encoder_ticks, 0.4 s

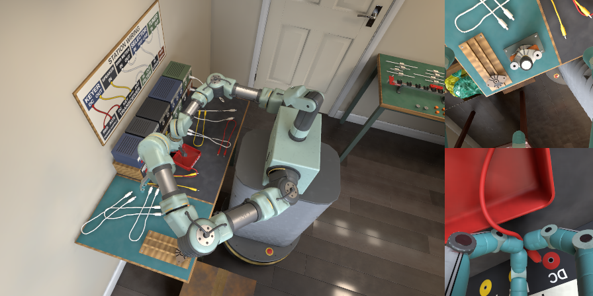R joints 88 14 -102 87 97 -88 78, 587 -28 25, 31 -2 -95, 86 42 27, 2, tips 0 -4 133, 11 7 133, -9 5 131. L joints 120 49 -93 98 -118 135 -89, 458 283 310, 0 0 -100, 0 -100 0, 142, tips 0 82 147, 71 -41 147, -71 -41 147. Torso joints 265. Base. Camera 201 659 1190, 9 -55 -83, -97 -23 5
3052,2206,891,3032,3147,1043,2940,2,0,-4,133,11,7,133,-9,5,131,3412,2604,994,3162,706,3589,1040,142,0,82,147,71,-41,147,-71,-41,147,265,0,0,2048

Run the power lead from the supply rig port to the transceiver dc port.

3051,2189,895,3008,3151,1043,2932,0,0,0,129,5,4,129,-5,3,129,3412,2604,994,3162,706,3589,1039,142,0,82,147,71,-41,147,-71,-41,147,265,0,0,2048
